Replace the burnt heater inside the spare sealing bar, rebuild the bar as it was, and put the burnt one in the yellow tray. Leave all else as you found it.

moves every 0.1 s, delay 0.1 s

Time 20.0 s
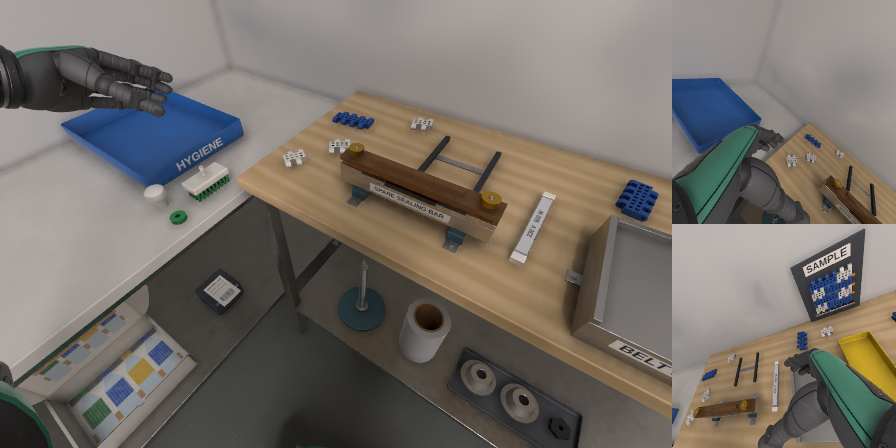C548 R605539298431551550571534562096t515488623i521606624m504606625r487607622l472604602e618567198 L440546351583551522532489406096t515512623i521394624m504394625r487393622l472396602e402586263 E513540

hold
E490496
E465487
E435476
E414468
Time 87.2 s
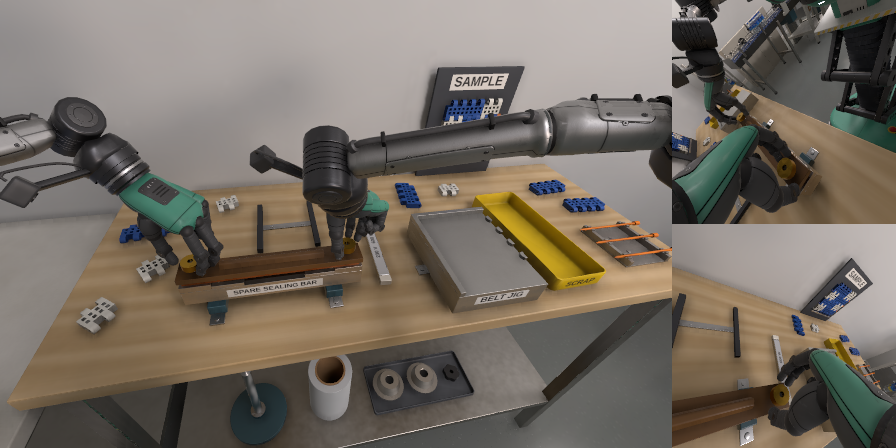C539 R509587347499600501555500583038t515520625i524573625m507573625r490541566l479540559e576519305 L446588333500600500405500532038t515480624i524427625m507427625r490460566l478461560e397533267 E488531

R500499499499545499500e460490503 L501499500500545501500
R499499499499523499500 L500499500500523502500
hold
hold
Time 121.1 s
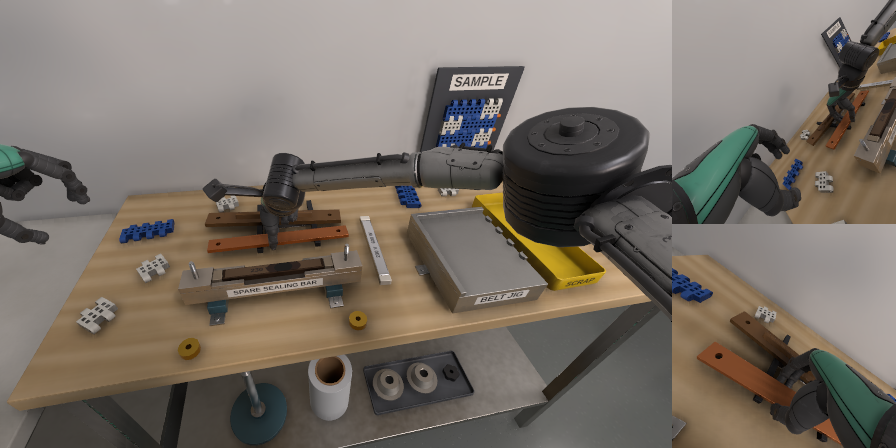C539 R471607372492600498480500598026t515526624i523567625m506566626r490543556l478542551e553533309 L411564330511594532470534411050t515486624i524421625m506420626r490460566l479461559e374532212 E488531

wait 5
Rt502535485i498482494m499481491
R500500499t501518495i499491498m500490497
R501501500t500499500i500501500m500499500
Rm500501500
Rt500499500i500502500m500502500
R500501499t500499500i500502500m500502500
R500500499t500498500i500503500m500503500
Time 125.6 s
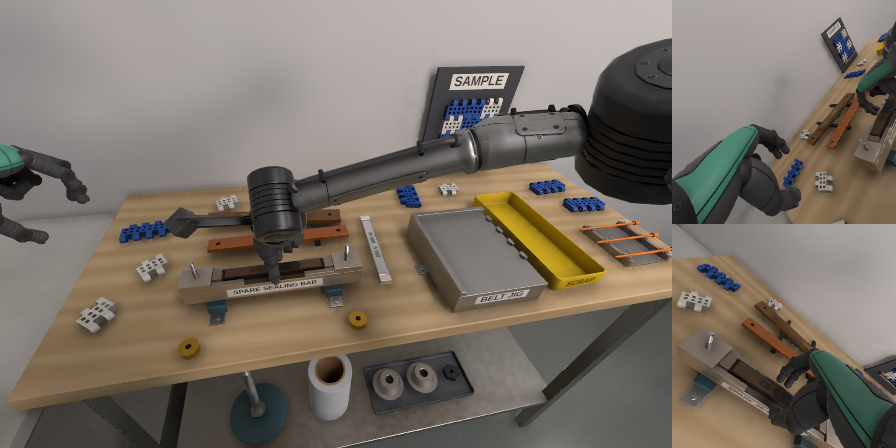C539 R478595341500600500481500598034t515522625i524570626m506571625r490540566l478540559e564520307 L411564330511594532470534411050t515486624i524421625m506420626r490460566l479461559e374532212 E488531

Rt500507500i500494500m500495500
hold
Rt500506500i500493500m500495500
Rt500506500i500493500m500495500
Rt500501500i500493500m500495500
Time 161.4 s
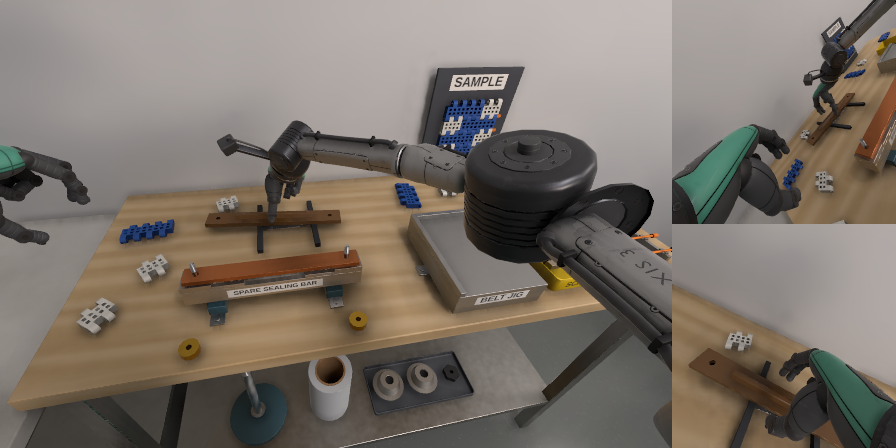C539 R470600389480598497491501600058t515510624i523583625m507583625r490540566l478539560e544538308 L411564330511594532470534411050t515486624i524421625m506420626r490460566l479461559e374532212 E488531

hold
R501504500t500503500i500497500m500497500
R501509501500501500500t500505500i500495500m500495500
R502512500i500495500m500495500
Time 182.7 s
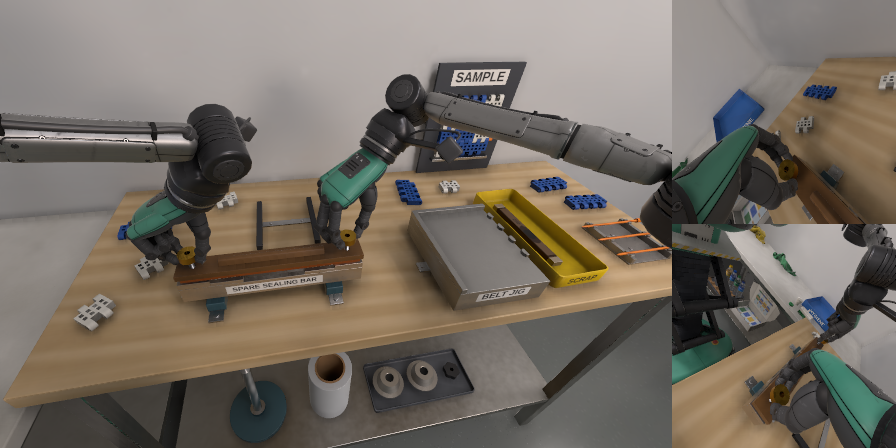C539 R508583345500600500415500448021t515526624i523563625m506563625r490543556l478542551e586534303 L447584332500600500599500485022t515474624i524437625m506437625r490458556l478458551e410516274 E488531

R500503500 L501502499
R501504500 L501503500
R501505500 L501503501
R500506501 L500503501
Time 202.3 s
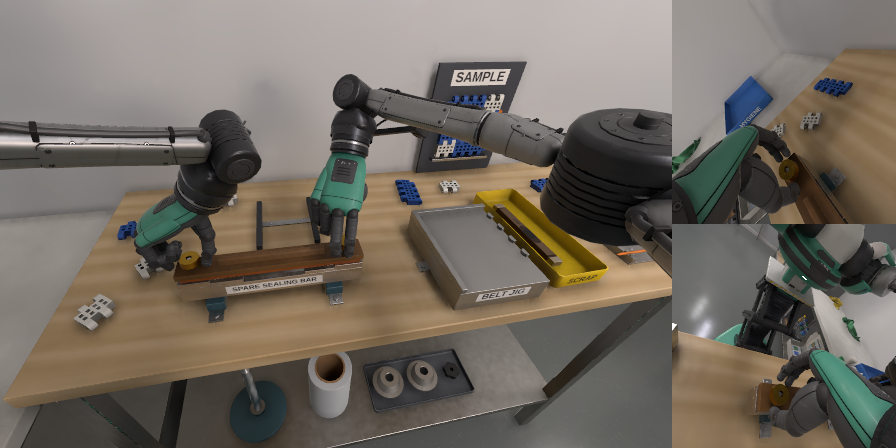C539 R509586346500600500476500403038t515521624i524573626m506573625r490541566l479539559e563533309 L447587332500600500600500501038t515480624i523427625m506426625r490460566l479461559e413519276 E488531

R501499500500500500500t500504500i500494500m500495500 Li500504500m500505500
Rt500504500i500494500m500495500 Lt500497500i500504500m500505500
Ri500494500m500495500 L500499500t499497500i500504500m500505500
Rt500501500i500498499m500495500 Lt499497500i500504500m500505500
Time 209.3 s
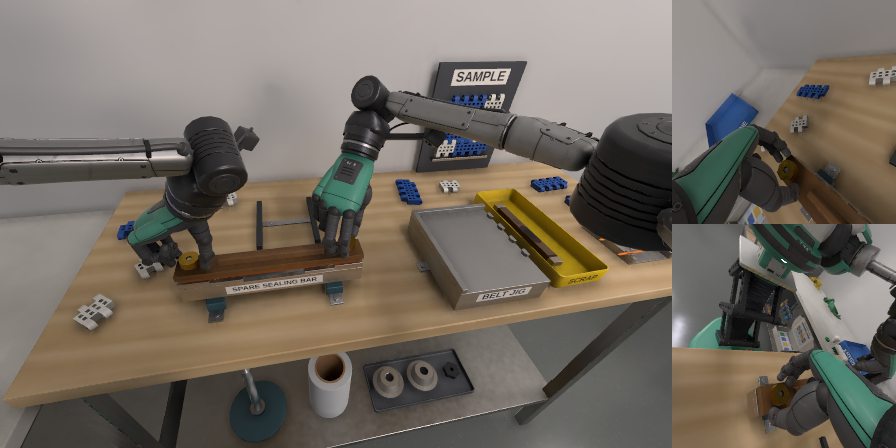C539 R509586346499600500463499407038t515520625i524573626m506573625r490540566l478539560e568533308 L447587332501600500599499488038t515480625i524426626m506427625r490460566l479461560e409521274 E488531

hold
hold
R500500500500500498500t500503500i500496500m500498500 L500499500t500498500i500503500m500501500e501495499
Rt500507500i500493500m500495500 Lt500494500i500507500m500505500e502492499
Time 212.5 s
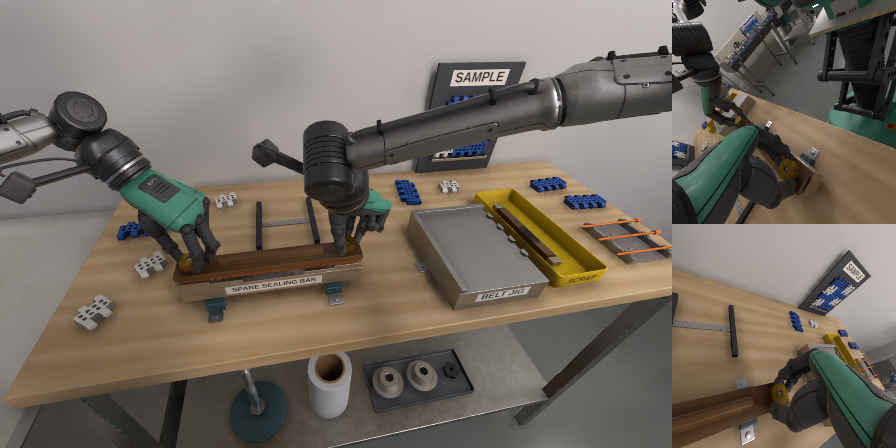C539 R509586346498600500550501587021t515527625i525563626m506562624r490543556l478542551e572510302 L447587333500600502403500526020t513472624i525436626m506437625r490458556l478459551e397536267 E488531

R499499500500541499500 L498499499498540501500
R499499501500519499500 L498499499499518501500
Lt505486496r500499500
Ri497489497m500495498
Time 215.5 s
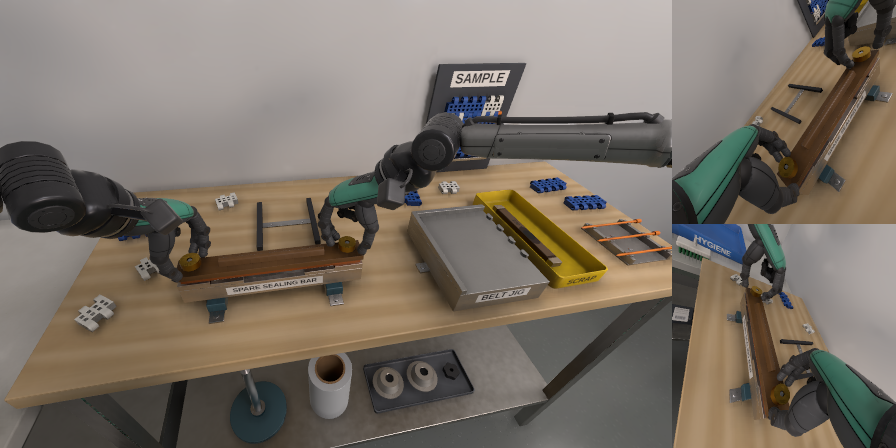C539 R509586346500600499409501542039t515520624i524574626m506573625r490541566l479540559e600521292 L446588332500600500483500401039t515480624i524426625m506427625r490460566l478460559e383526247 E488531

R500500500500452501500 L500499501500452500500
R500499501500449501500e471513520 L500500501500449500500e526492536
R499500500500446500500 L500501501500445500500
R499500500501443500500 L500500500499443500500e538495540
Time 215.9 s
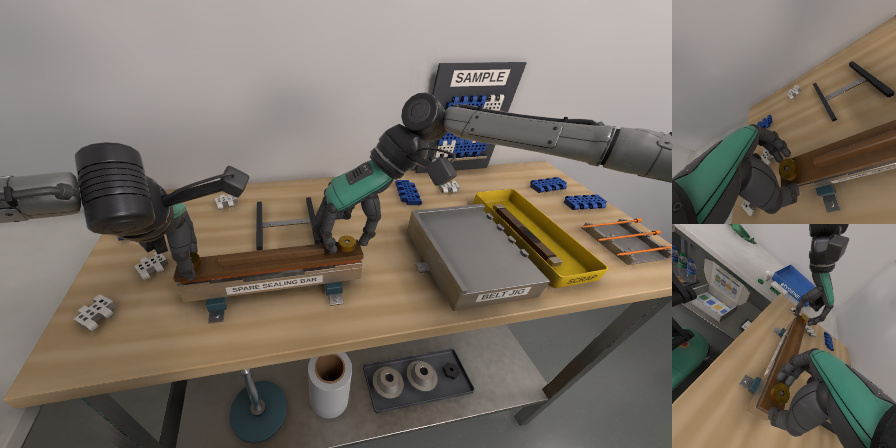C539 R509586346501600499404500474039t515520624i524574626m506573625r490541566l479540559e594530299 L446587333501600500551500414039t515480624i524426625m506427625r490460566l478460559e390524257 E488531

R499500500500443500500 L501500500499443500500
R499500500500443500500e444502517 L501499500499443500500e541497533
R499500500500445500500 L501500499499445500500e542486526
R500499500501462499500 L500499499499461501500e533484517
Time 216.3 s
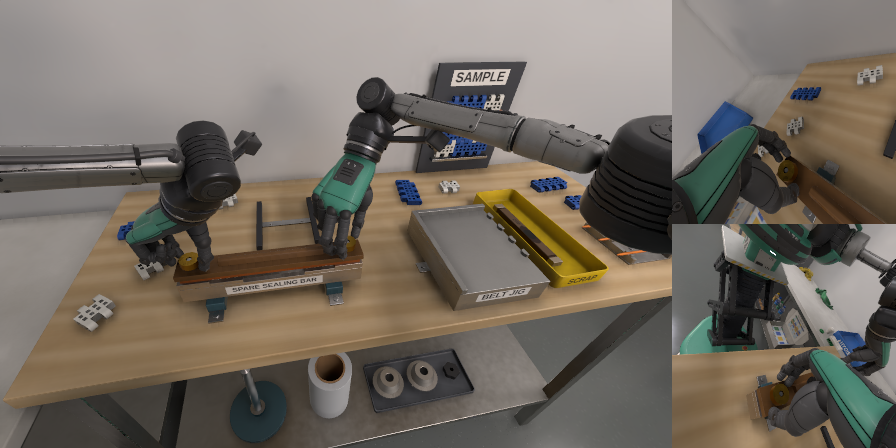C539 R509586346500600500454500411039t515520624i524574626m506573625r490541566l479540559e573533307 L447587333501600501598499478039t515480624i524426625m506427625r490460566l478460559e405523272 E488531

R500499500501483499500
R501500500 L501499499
hold
hold
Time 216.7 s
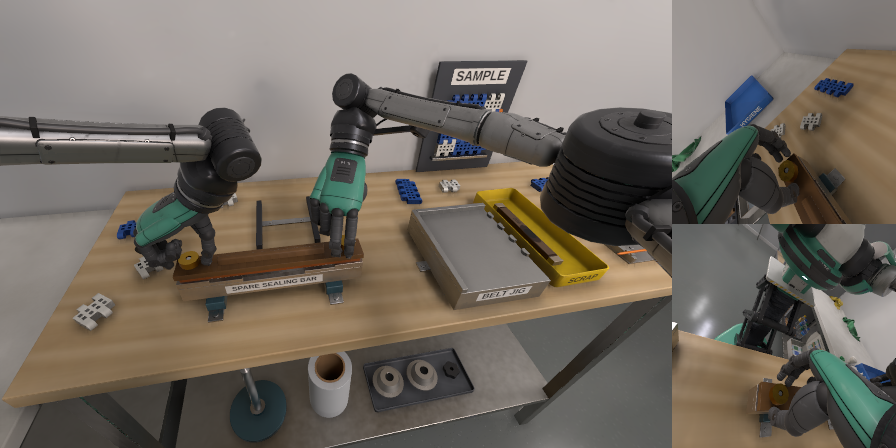C539 R509586346500600500477500403038t515520624i524574626m506573625r490541566l479540559e563533309 L447587332500600500600500502039t515480624i524426625m506427625r490460566l478460559e413518276 E488531

hold
Rt500505500i499493499m500496500 L500501499500499499500t500496500i500505500m500504500e500497499
Rm500495500 Le501495499
Rt500505500i500493500 L500500500500500500500t500496500i500505500m500504500e503494500
Rt500505500i500495500m500495500 L500500500t500497500i500505500m500504500e504493500
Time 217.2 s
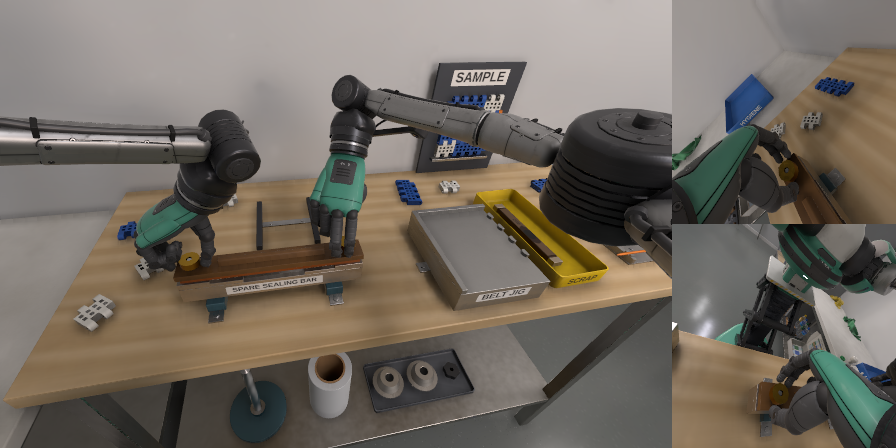C539 R509586346500600500477500403031t515523624i524569625m506570625r490541566l479540559e563533309 L447587332501600500600499503033t515478624i524430625m506429625r490460566l478460559e413517276 E488531

Rt500504500i500496500m500495500 Lt500497500i500505500m500504500
Rt500504500i500499500m500495500 Lt500502500i500505500m500504500
Rt500499500m500495500 Lt500502500i500505500m500504500
R500500500500504499500t500505499i500496499m500499499r500500499 L500500500500504500500i500501500m500504500
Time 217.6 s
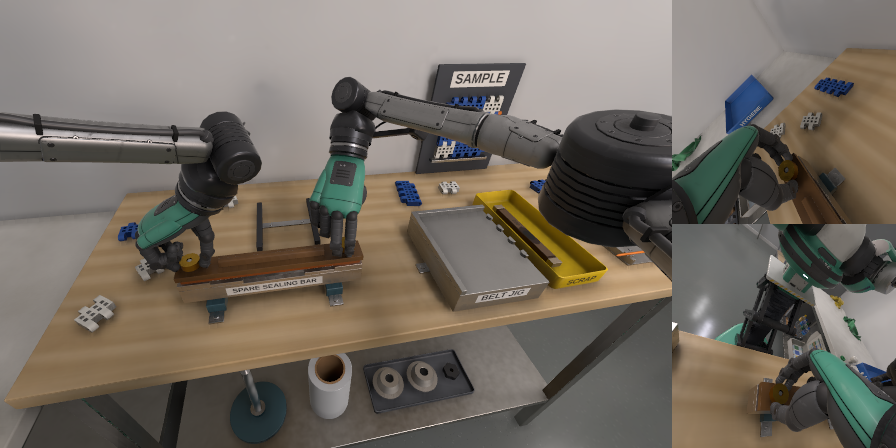C539 R509586346500600500476500403024t515527625i524566626m506566625r490541566l479540559e563533309 L447588333500600500600500503027t515476624i524435626m506433625r490460566l478460559e414516276 E488531

R501500500500523499500t501512497i499493498m500497498r500500497l500500498 L500500500500523500500m500504500
R501500500500543500500t501514496i499493498m500496498 L500500499500543500500m500504500
R501500499500554500500t502514496r500500497l501500497e555499486 L501499499500554500500t501496500i500504499m500501500
R501499498500557500500t503514496i498492498m500494498r500500497 L501499499500556500500t501489498i499507498m500502498r500500498l501500498
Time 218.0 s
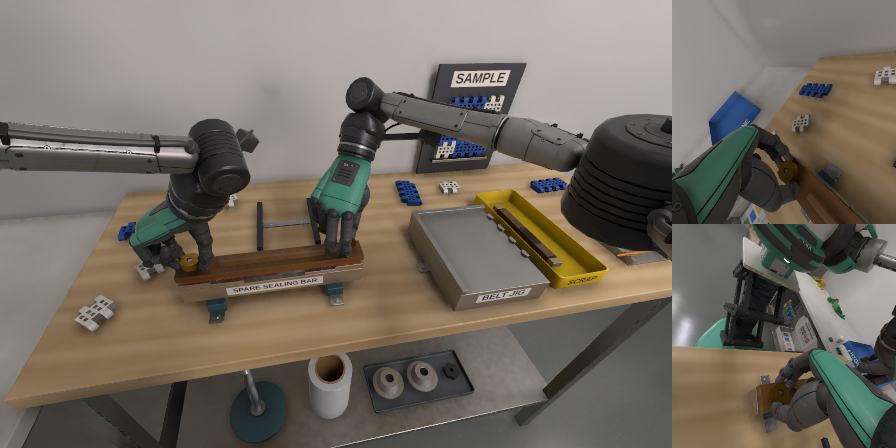C539 R509586346502600500456501410022t514528624i524565626m506565625r490541565l479540558e572534307 L447588333500600499598500481026t515478624i524436626m506438625r490460566l478460559e409514272 E488531

R501499499500557501500t504516496i498491498m499493498l501501498e553492478 L501499499500557500500t502483496i499511497m500505497r500500497
R501499499500557501500t504517495m499493497r500500497l500500498 L501499499500556500500t501484496m500506497l501500497
R501499498500554501500i499491497l500500498e538486476 L500499498501554500500i498513496m500507497r500500497e467509463
R500500498500551501500r500501497l500500498e527478479 L500499498501551500500r500500497l501500498
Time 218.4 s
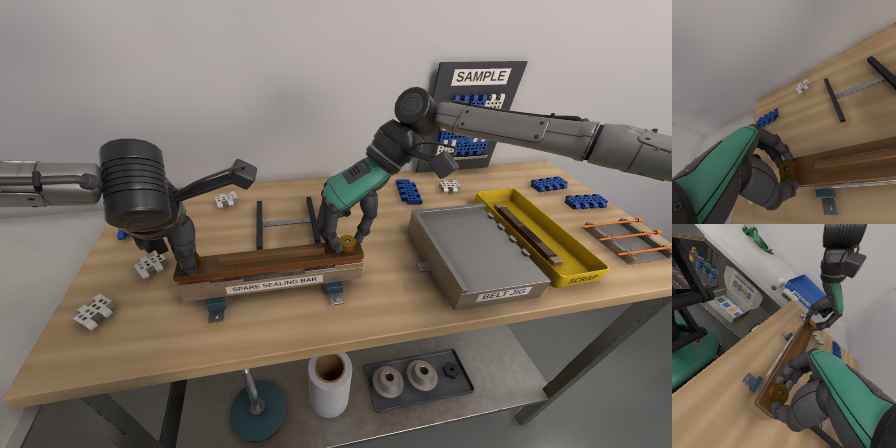C539 R509586346502600499405501470021t514529624i524565626m506564625r490541562l479540555e593530299 L446588332500600499554499416021t515473624i524435626m506438624r490460564l479460558e393515258 E488531

R500500498500547500500 L500499498500546500500l500500498
R500499498500543500500m500494498r500501497l500501498 L500499498500542499500i497514496r500500497l500500498
R500499498501540500500 L500499498500539499500
R500500497501539500500e499489498 L499499498500538500500m500508497r500499497l500499498e496507494
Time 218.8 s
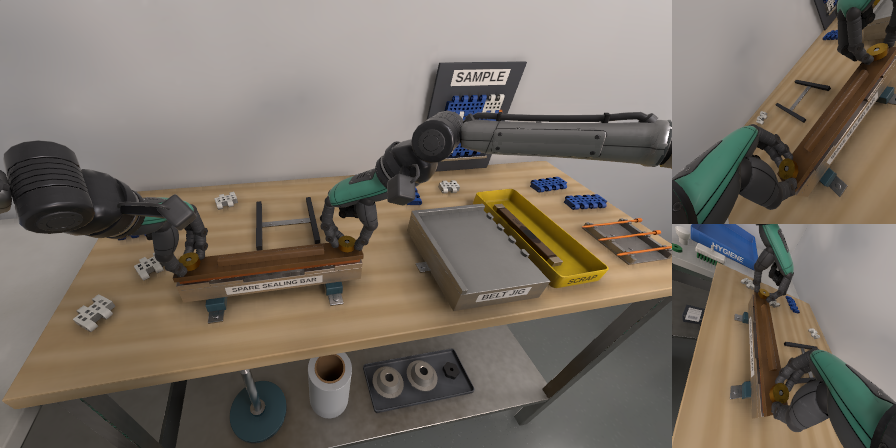C539 R509586346500600498412501547021t514529624i524565625m506564624r490541558l479540553e600522292 L446588332499600500478500402021t515472624i524435626m506438625r490460560l479460555e385519247 E488531

R500500498500539499500t504517495r500501499l500501499e497504504 L499499498500538500500
R500500498500539499500 L499499498499539500500e498526505
R500500499500544499500e484502513 L499499498499543500500t502488497r499499498l500499498e500536511
R499500499501549499500 L498500498498548500500
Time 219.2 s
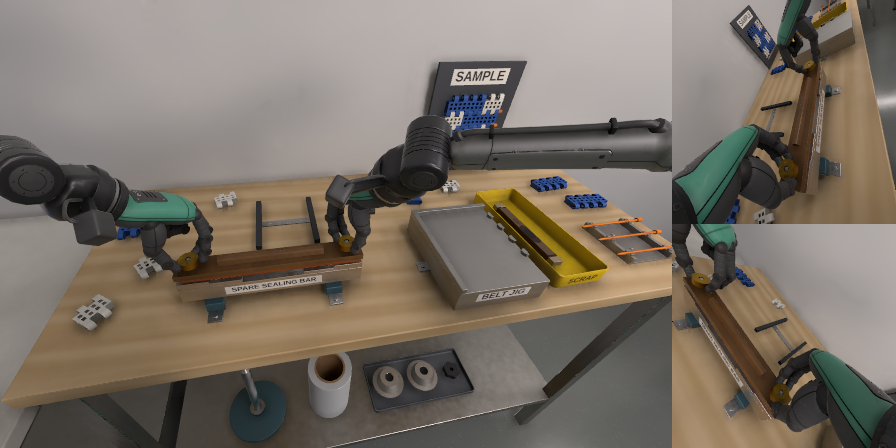C539 R509586346499600498450501587021t514529624i524565625m506564625r490542557l478542551e599520293 L446588333498600501429499429021t514472624i524435626m506437625r490459558l479459553e383525247 E488531

R499500499501553499500 L498500498498553500500
R500499500500555499500e455492522 L498500498498555500500r500498499
R499499500500556498500e449490520 L498500498498556500500
R499499500500557498500e447492517 L498500498499557500500
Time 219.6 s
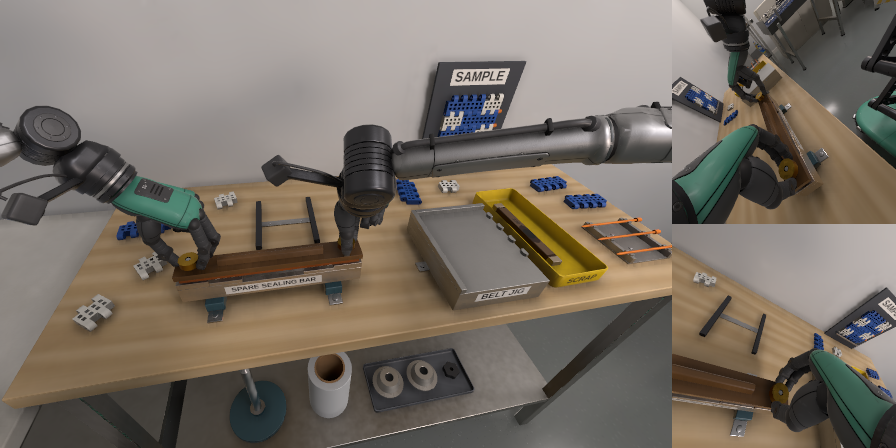C539 R509586346497600499522501598021t515529624i524565625m506563625r490542557l478542551e585519300 L446588333499600501400499495021t514472624i524435626m506437625r490458556l478458551e389534259 E488531

R499499500500557498500 L498500498499557500500e543497540
R500499501499557498500e453501509 L498499498498556501500
R500499501499541498500e466497504 L498499498498541502500t504487497
R500499500500519499500
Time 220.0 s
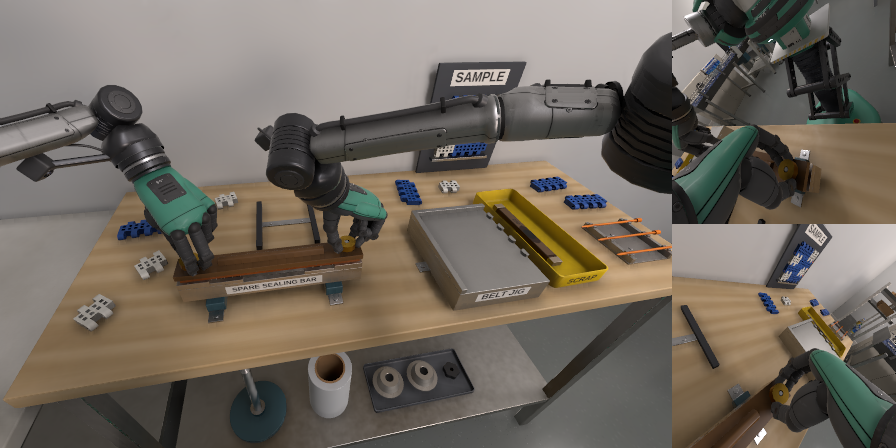C539 R509586346498600501580501560021t514528624i524565625m506563625r490542557l478542551e565517306 L447588333501600502422500562021t513472624i524435626m506437625r490457556l478458551e406534274 E488531

L497499499499504501500
hold
Lt505485496
L499500500500500500500
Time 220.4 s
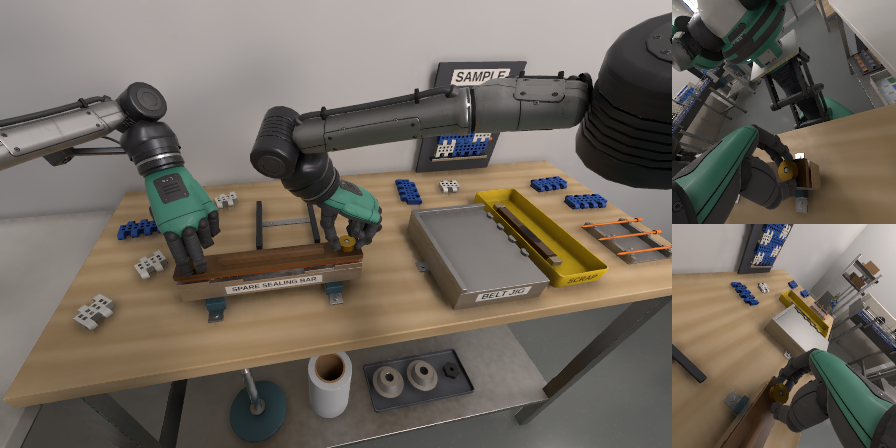C539 R509586346498600501593501536021t514528624i524564625m506563625r490542557l478542551e561516306 L447588332501600501441500581021t513473624i524436626m506438625r490457556l478458551e410534277 E488531

R500499501t505518495m500495498r500501499
hold
hold
hold
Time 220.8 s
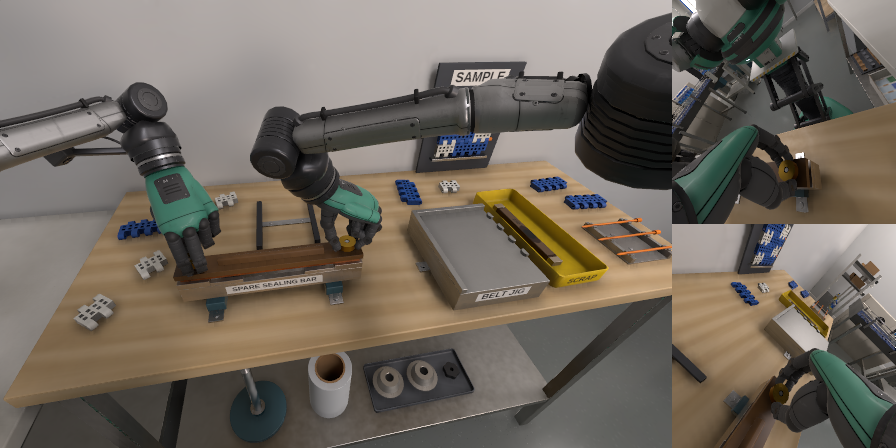C539 R509586346499600501593501536021t514528624i524564625m506563625r490543556l478542551e561517307 L447588333501600501441499581021t514473624i524436626m506438625r490457556l478458551e410534277 E488531

L500500500500500500500
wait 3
L500500500500500500500
Lt505485496m499506498
hold
hold
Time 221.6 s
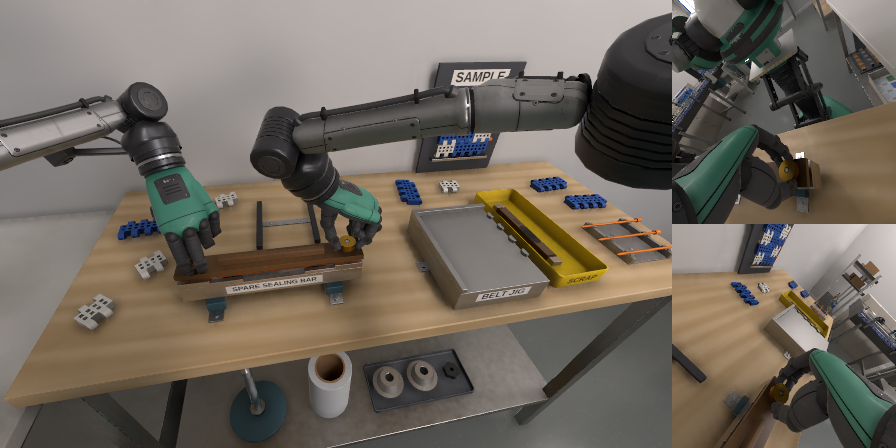C539 R509586346499600501593501536021t514528624i524564625m506563625r490543556l478542551e562517307 L448588333501600502442499581021t514473624i524437626m506439625r490457556l478458551e410534277 E488531

Rt504513497i498494499m500496499 L498499500499499501500t504489497i499509497m500504498
Rt501504500i500498500m500499500 L496499499498498501500t501497499i500503499m500501499
Rt500499500i500501500m500501500 Lt500501500i500499500m500499500
Rt500499500m500502500 Lt500501500i500499500m500499500
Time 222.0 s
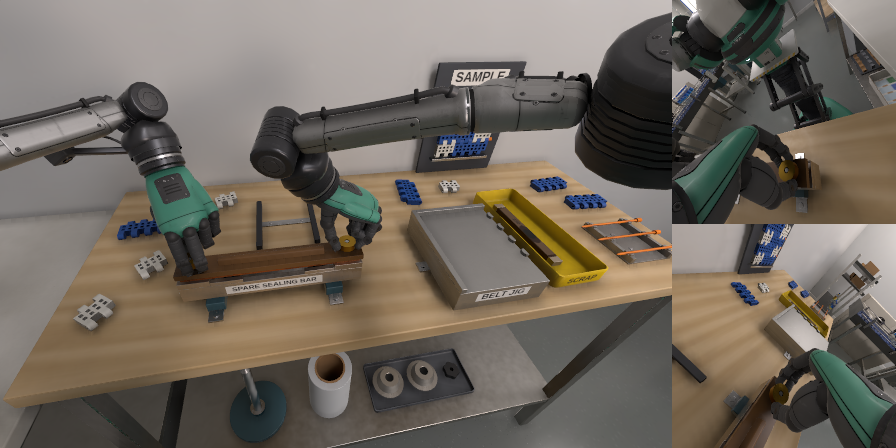C539 R509586346499600501593501536022t514527624i524565625m506563625r490543556l478542551e561516306 L447588332500600501441500581022t514474624i524436626m506438625r490457556l478458551e410534277 E488531

Rt501499500i500503500m500503500 Lt501502500i499498500m500498500
R500500499500496499500t501499500i500503500m500503500 L498499500500496500500t501502500i500498500m501498500
R500500499500477500500t501495499i500507500m500507500r500499502l500499501 L498499500500477500500t501506500i500492500m501492500r500501502l500501501
R500500500500457500500t501494499m500507500r500498504l501498503e531491493 L499500500500457500500m501490499r500502504l500501503e466500475
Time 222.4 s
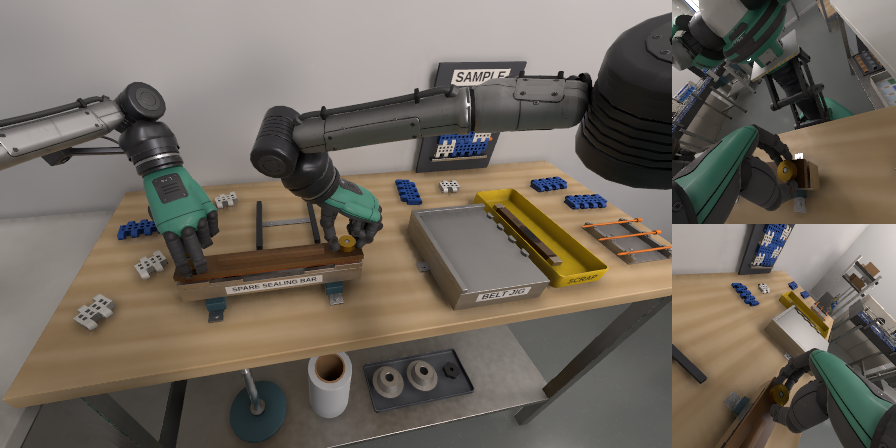C539 R509586346499600501592501538027t514525625i524567625m506566625r490543556l478542551e562516306 L447587332500600500439500579027t514476624i524434626m506435625r490457556l478458551e409534276 E488531

R500499499500446500500t501496500r500497505l501498506 L499500499500446499500t500503500i500494499m500490499
R500499498500444500500r500499506l501498504e546494486 L500499498500443499500i500498499m500496500r500501506l501501505e458498461
R501500498500443501500i500501500r500499504l500500502 L500499499500442499500m500500501
R501500499500444501500r500500504l500500502e549505481 L500498501501443499500m500502501r500500504l500500503e468490459
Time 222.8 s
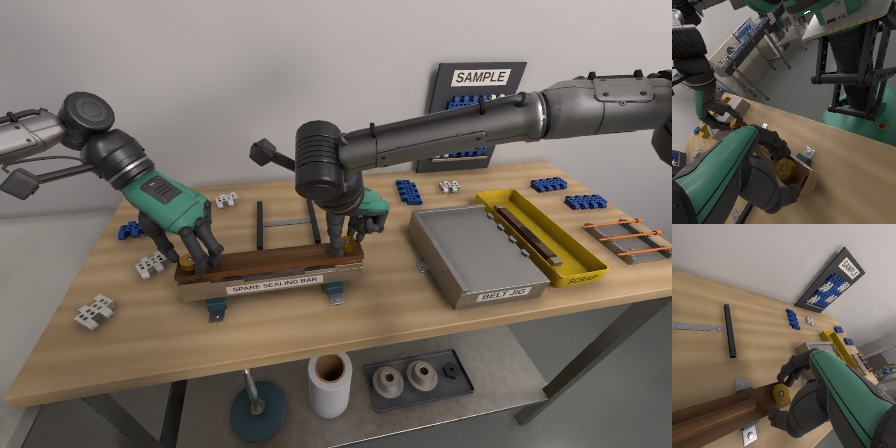C539 R509586346499600500546500589038t515520624i524573625m506573625r490540561l479539556e577514303 L446588332499600500402499522041t515480624i525425626m506424624r490459560l478460554e395534264 E488531

R501500501500448501500l500500502 L500498504502446499500i497503500r500500502l500500502
R500501502500451501500m501500500 L499498507502449498500i494502500m500502500r500500502l500501502e484481471
R500502504499454501500r500500501l500500502 L498499510502451498500r500500502l501501502
R500502505499457501500e518509489 L496498513503454499500i492498500
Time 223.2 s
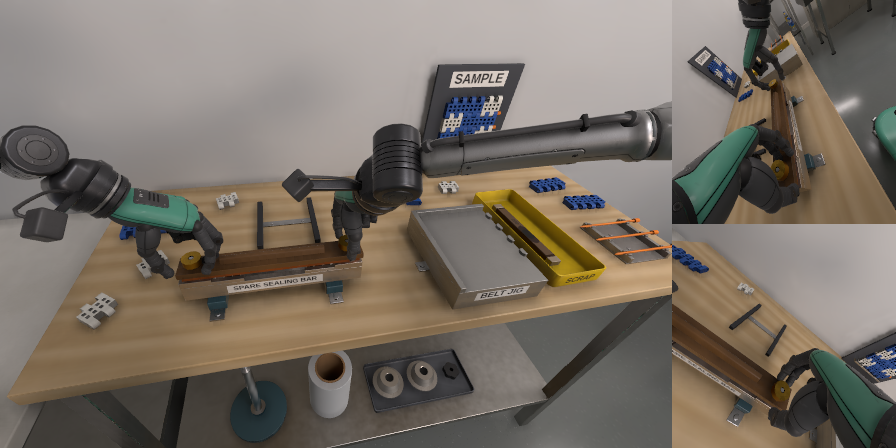C539 R509586346500600500471500596039t515520625i524573625m506573625r490540565l479539558e595517297 L447588330499600498414498450037t515480624i529430625m506426625r490459564l478461558e384529251 E488531

R499502505499459501500e512508493 L498502507500457499500i496498500m500502500
R499499502500460501500e507510498 L500500500500458500500i500499500e500492499
R500497499501460501500 L501498497500459500500i502498500
R501498499501459501500 L501499499501458500500m500499500
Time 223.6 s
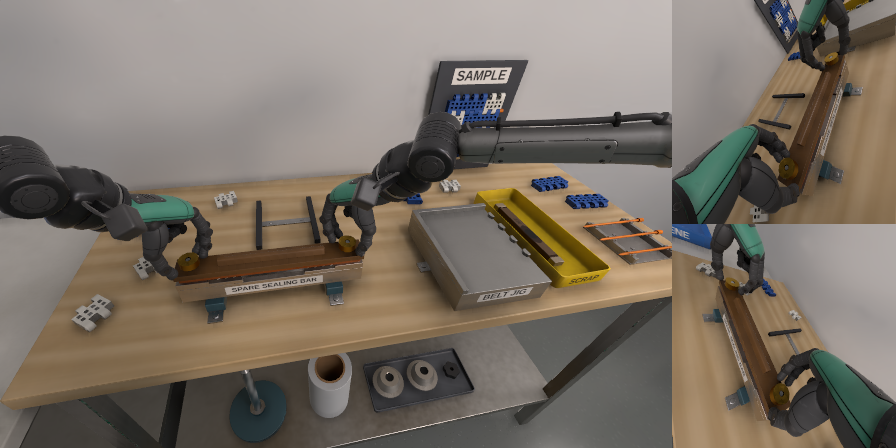C540 R509586345500600498426501567039t515520625i524574625m507573625r490540566l478539559e601520291 L446588332500600499453499412038t515480624i522428625m506427625r490459566l479461559e383523245 E488531

R500500501500456501500 L501499501501456500500
R499501501500453500500 L501500502500453500500
R499501501500449500500 L500500501499449500500e525491535
R500500500500445501500e463513523 L500500500500445500500
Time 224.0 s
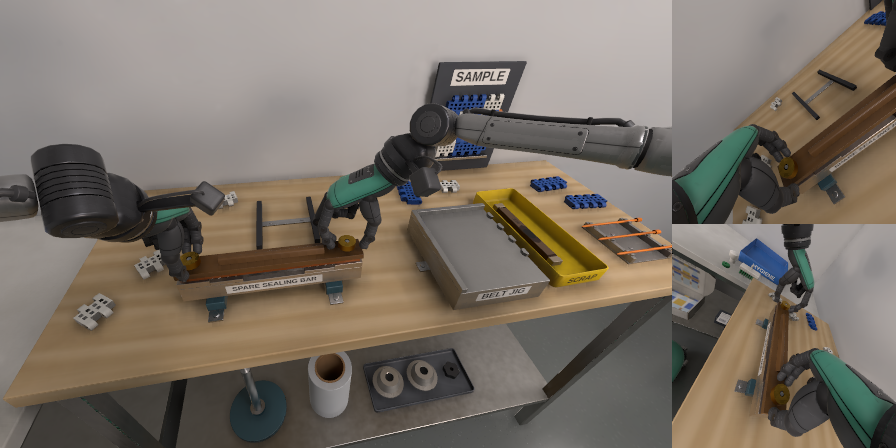C539 R509586346501600499401501513039t515520625i524573625m507573625r490540566l478539559e597528296 L446587332500600500513500401039t515480624i524427625m506427625r490459566l479461559e387521253 E488531

R500499500500443501500 L500500500500443500500
R499498500500443501500e448504521 L501499500499443500500
R499500499500443500500 L501501499499443500500e540504534
R499500500501444499500 L501501499499444500500e541496528
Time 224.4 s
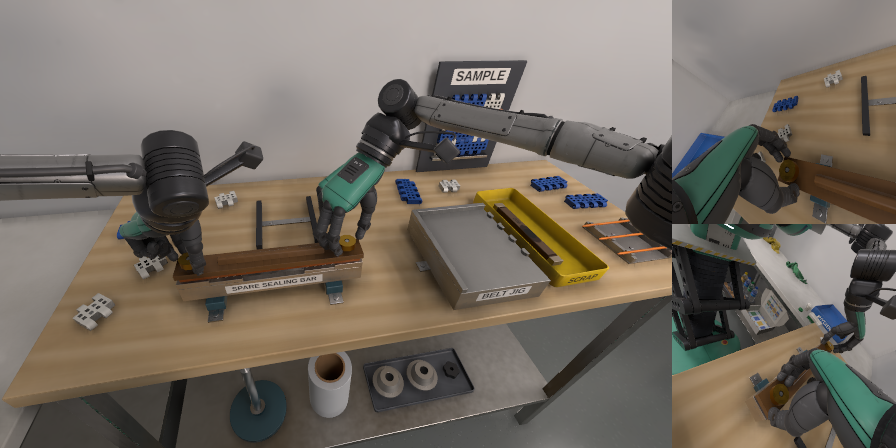C539 R509586346500600500421500439039t515520625i524573625m507573625r490540566l478539559e579533305 L446587332501600501580500440039t515480624i524426625m506426625r490459566l479461559e401520268 E488531

R500500500501460499500 L501500498499459500500e532491518
R500500500500482499500 L501498498499481500500
hold
hold
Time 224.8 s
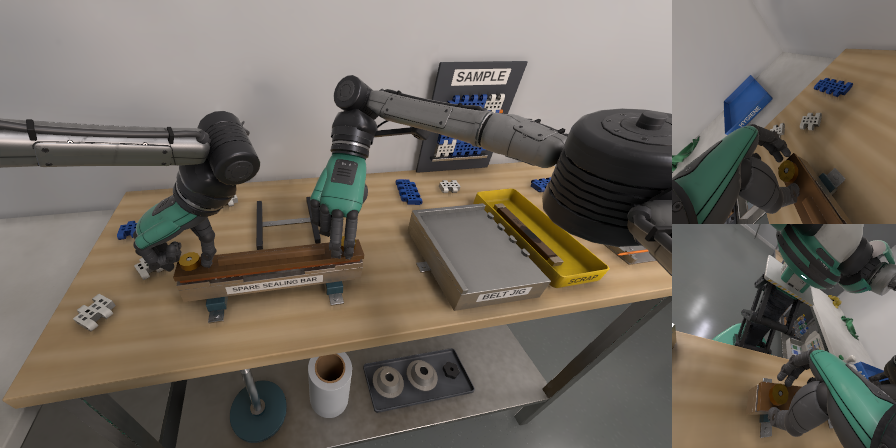C539 R509586345500600500475499403039t515520625i524573625m507573625r490540566l478539559e564533309 L447587332500600500600500502039t515480624i524426625m506426625r490459566l479461559e413518276 E488531

R500499500501500499500
hold
Rt500505500i500496500m500497500 Lt500496500i500503500m500504500
Rt500506500i500495500m500496500 L500500501t500495500i500504500m500505500
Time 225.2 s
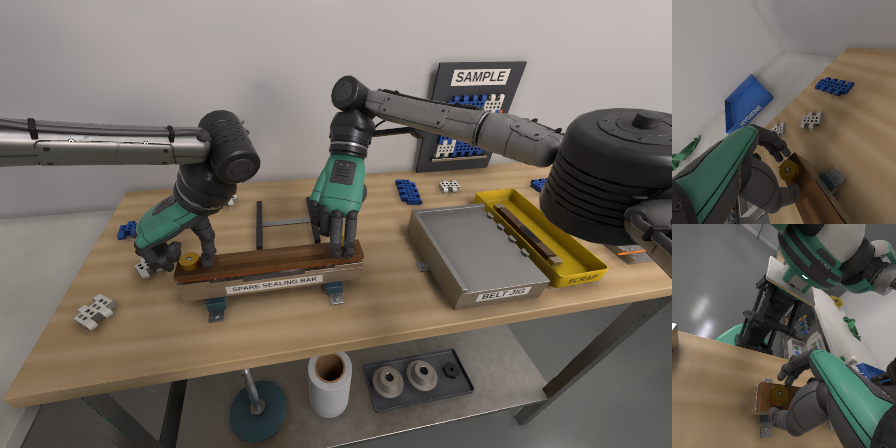C539 R509586346501600500476500403039t515520625i524573625m507573625r490540566l478539559e563533309 L447587332500600500600500503039t515480624i524426625m506426625r490459566l479461559e413518276 E488531

Rm500496500 Lm500505500
Rt500505500i500495500m500496500 Lt500496500i500504500m500505500
Rt500504500i500495500m500496500 Lt500496500i500504500m500505500
Rt500505500i500495500m500496500 Lt500501500i500504500m500505500
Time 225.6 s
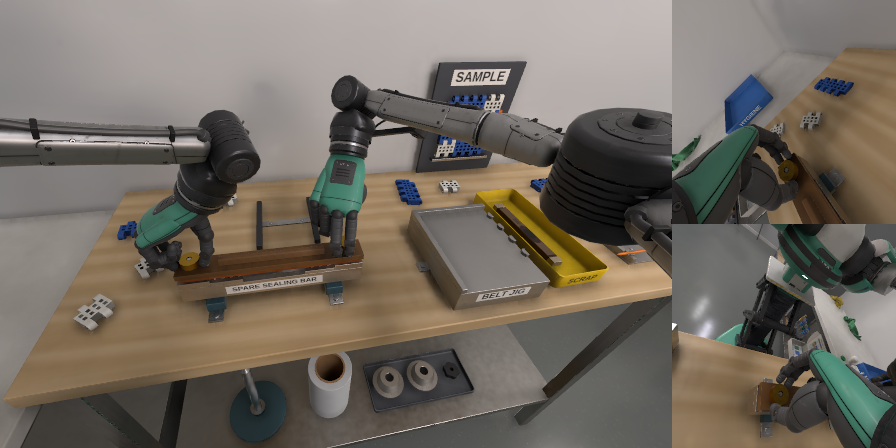C539 R509586346501600500476500403028t515526625i524568625m507569625r490540566l478539559e563533309 L447587332500600500600500503030t515476624i524431625m506432625r490459566l479461559e413518276 E488531

Rt500499500i499500500m500496500 Li500504500m500505500
R500500500m500495501 Li500504500m500505500
R500500500500507500500t500504499i499498500m499500500 L500500500500507500500i500504500m500500499
R501500500500527500500t500512497i500494499m499497498r500500499l501500499 L500500500500527500500i500504500m500499499
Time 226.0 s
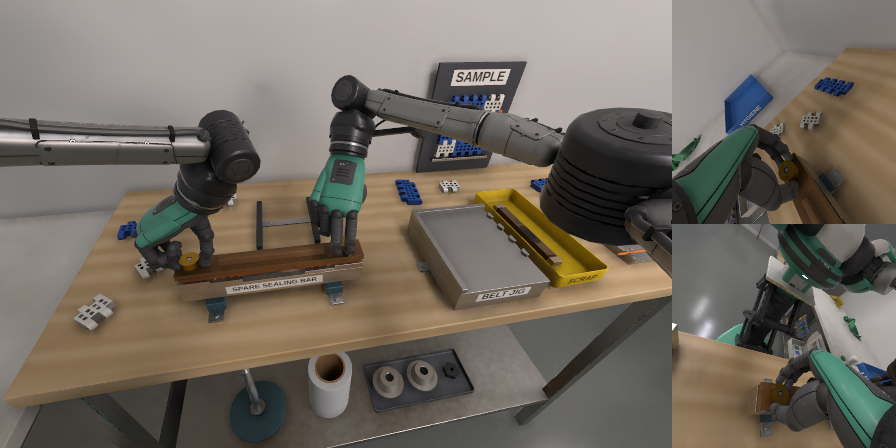C539 R509586346501600500476500403025t515526625i524566626m507565625r490540566l478539559e563533309 L447587332500600500600500503026t515477624i524435625m506437626r490459566l479461559e413518276 E488531

R501500500500546500500t501515496i500492498m499496497r500500497l501500497e545500491 L500500500500546500500t500498500i499500500m500502499e473491480
R501499499500555500500t502515496i499492498m500495498 L501499499500555501500t501491499i499503499m500506499r500500499l500500499
R501499499500557500500t504515496i498491497m500494498r500500497e555495481 L501499498500556501500t501484497i499506498m499509498r500500497l500500497e463495469
R501499499500557500500t505517495i498490497r500500497l501500498 L500499498500556500500t501483495i499509497m499510496l501500497
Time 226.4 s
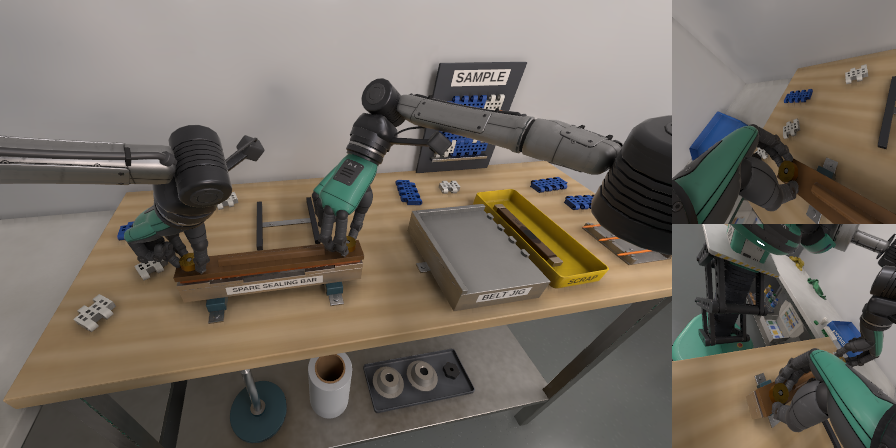C539 R509586346502600500436501423021t513529624i524565626m506564625r490540564l479539558e578533305 L446588333500600499591499458025t515477624i524436626m506437625r490459566l479461559e404516269 E488531

R501499498500556500500l501500498e545489476 L500499499500556500500t500483496i499510497m499511496r500500497e463505462
R501499498500554501500r500500497l500500498 L500499498500553500500t499484496r500500497l501499497
R501499498501551501500r500500497l500500498e526478480 L500499498501550500500t498485496m500511496e474510468
R500499498501546501500 L499500498500545499500r500500497
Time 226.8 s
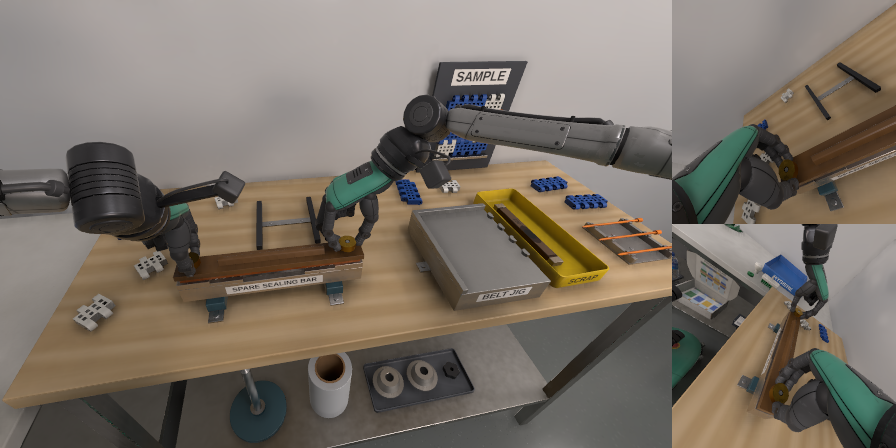C539 R509586346502600499400502503021t513529624i524565625m506564625r491540560l479539555e597529296 L447588332499600499524499403021t517473624i524436625m506438626r490459562l479461556e390517254 E488531

R500499498500542500500t505517495r499501498l500501498 L499500498500541499500t498485496m500512495r500500497l500500498
R500499498500540500500e500477494 L499500498500539499500e493506488
R500500498500539500500e493473497 L499499498500539500500
R500500497500539499500r500501499l500501499 L498499499500538500500t498486496r500499498l500499498
